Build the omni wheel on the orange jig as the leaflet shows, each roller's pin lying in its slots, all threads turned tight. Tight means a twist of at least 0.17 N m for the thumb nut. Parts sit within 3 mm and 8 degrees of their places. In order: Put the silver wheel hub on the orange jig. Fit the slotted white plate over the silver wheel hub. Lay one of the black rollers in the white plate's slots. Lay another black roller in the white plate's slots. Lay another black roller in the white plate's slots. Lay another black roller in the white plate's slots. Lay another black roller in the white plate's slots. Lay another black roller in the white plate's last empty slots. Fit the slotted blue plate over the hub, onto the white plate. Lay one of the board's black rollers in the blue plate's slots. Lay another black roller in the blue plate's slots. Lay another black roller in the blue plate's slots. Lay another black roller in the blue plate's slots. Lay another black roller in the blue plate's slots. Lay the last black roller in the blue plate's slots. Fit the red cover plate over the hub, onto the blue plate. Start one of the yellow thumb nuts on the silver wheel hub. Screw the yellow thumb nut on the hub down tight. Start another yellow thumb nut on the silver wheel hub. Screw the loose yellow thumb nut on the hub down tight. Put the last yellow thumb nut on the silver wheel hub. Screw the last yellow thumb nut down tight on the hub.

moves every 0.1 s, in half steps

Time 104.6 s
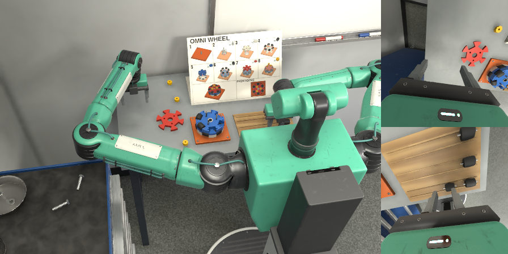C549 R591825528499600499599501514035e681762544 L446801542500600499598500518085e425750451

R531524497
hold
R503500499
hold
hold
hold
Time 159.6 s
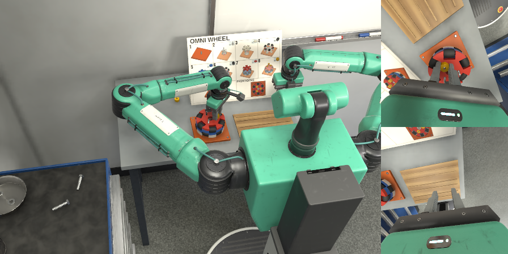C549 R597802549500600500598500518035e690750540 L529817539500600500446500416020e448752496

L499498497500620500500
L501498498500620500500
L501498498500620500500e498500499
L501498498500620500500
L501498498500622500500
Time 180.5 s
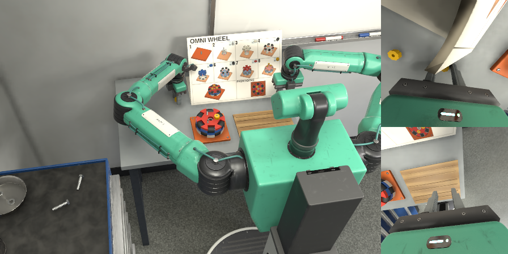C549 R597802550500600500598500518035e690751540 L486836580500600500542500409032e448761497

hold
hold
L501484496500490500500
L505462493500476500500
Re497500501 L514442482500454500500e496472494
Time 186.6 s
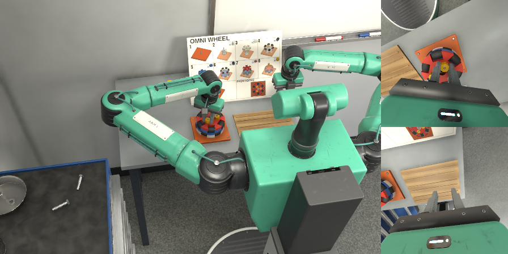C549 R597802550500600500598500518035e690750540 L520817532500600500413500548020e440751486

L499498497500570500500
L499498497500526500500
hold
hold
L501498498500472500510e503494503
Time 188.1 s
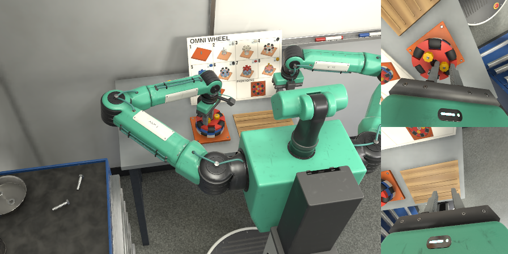C549 R597801550500600500598500518035e690750540 L520817532500600500455499411027e440750486

L501498498500380500500e500492500
L501500496500378500500
L501498498500378500500
L501498498500380500500e500496500
L501498498500378500500
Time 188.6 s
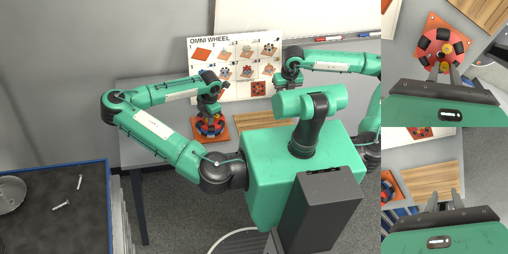C549 R597802550500600500598500518035e690750540 L520817532500600500560500420027e440749486

L501498498500378500500
L501498498500380500500e503496503
L501498498500380500500
L501498498500378500500
L501500498500378500500e505496504
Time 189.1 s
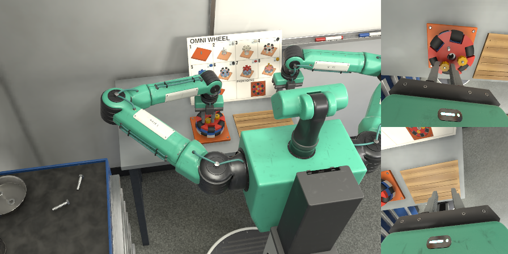C549 R597802550500600500598500518035e690750540 L520817532500600500600500507027e440748486

L501498498500380500500
L501498498500378500500
L501498498500378500500e503496503
L501498498500380500500
L501498498500388500500e502490501
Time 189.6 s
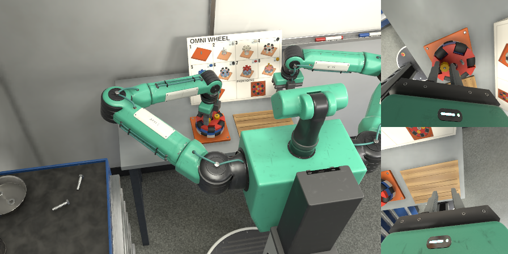C549 R597801550500600500598500518035e690750540 L520817532500600500528500596027e441746486

L501500498500428500500
L501498498502472501500
hold
hold
L501498498500534500489
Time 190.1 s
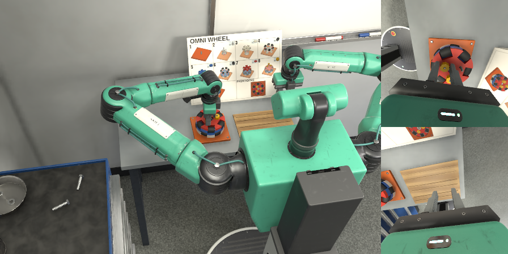C549 R597802550500600500598500518035e690750540 L520817532500600500495500600027e441745486

L501498498500568500500
L501498498500596500500
L501500496500612500500e501504503
L501500496500618500500
L501500496500620500494
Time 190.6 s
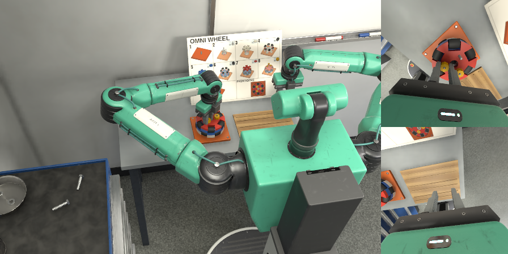C549 R597802550500600500598500518035e690750540 L520817532500600501572500569020e441747486

L501500496498622499500e501506503
L500500496500622500500
L500500496500620500500
L500498496500620500500e503506503
L500500496499620502500
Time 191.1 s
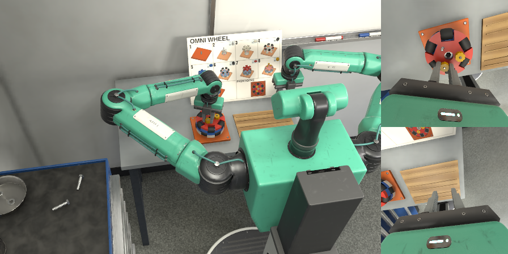C549 R597802550500600500598500518035e690750540 L520817532500600500597500477020e440748486

L500500496499622502500
L500500496500620500500e503506503
L499500497500620500500
L499500497499620502500e501500503
L499498497499622502500
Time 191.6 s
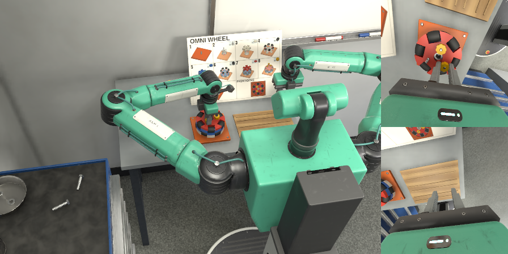C549 R597802550500600500598500518035e690750540 L520817532500600500523500403020e440749486

L499498497500620500500
L499500497500620500500e501504503
L499500497500620500500
L499500497500620500500
L499498497500620500500e503504503
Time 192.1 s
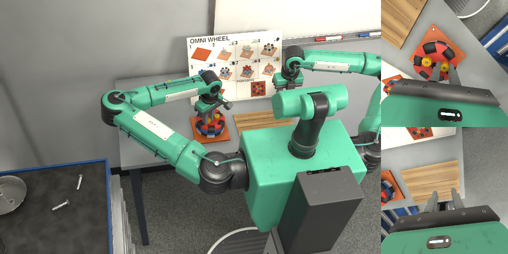C549 R597802550500600500598500518035e690750540 L520817532500600500417500443020e440751486

L499498497500622500500
L499498497500622500500e503502503
L499498497500620500500
L501500498500620500500e501502503
L501500498500612500500
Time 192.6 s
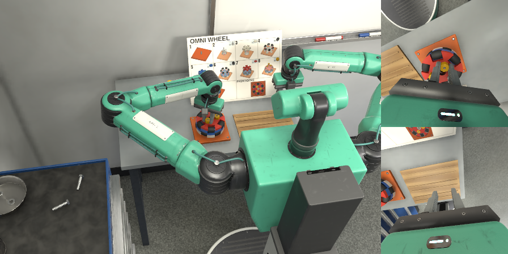C549 R597802550500600500598500518035e690750540 L520817532500600500408500539020e440751486

L501500498500572500500
hold
L501498498500504500500
hold
hold
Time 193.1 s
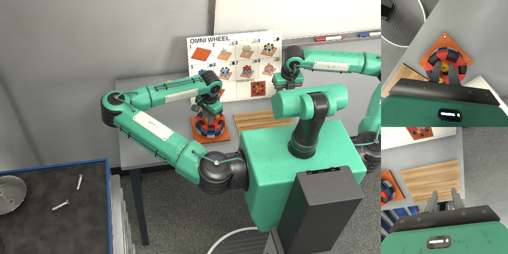C549 R597802550500600500598500518035e690750540 L520817532499600500432500573020e440751486

L501498498500472500510
L501498498500442500507e503496503
L501500498500412500500
L501498498500392500500e500494500
L501500498500380500500
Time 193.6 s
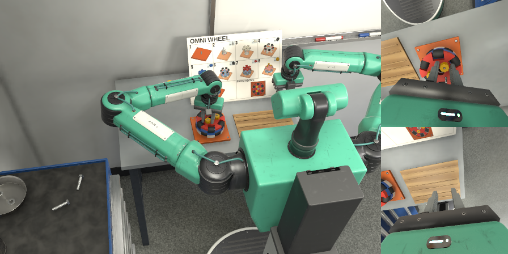C549 R597802550500600500598500518035e690750540 L520817532500600500401500512027e440751486

L501498498500378500500
L501498498500378500500e503498503
L501498498500378500500
L501498498502378501500e502494501
L501500498499380502500
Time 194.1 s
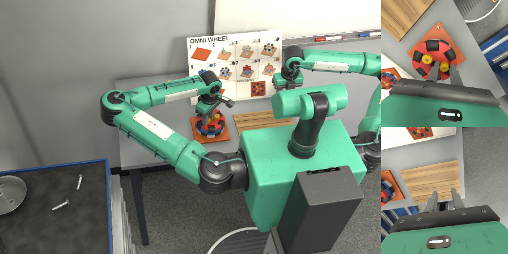C549 R597802549500600500598500518035e690750540 L520817532500600500437500423027e440750486

L501498498499380502500
L501498498500380500500e503496503
L501498498500378500500
L501498498500378500500e500492500
L501500498500380500500
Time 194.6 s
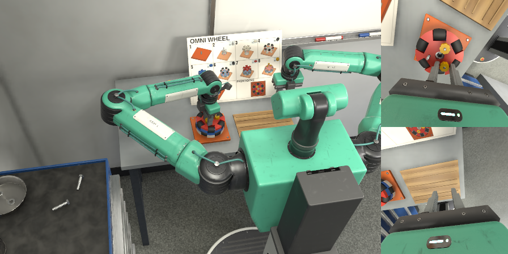C549 R597802549500600500598500518035e690750540 L520817532500600500551500414027e440749486

L501498498500380500500
L501496498500378500500e503498503
L501498498500378500500
L501498498500378500500e505496504
L501500498500380500500
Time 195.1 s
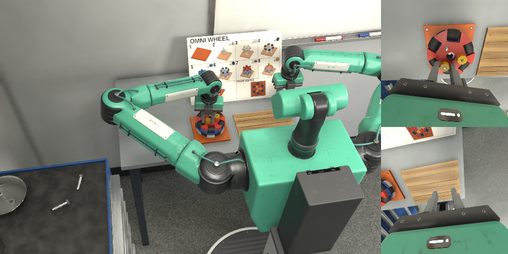C549 R597802550500600500598500518035e690750540 L520817532500600500600500507027e440748486

L501498498500380500500e502492501
L501498498500380500500
L501498498500378500500
L501498498500378500500e503498503
L501498498500378500500
